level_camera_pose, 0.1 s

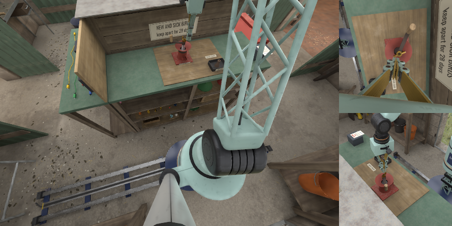R 138 512 833, -1 100 1, -2 -1 100, 0. Camera 703, 0 91 41, 100 0 0
R535628458499600501498499600000

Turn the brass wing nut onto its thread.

R527628453500600500482500598000
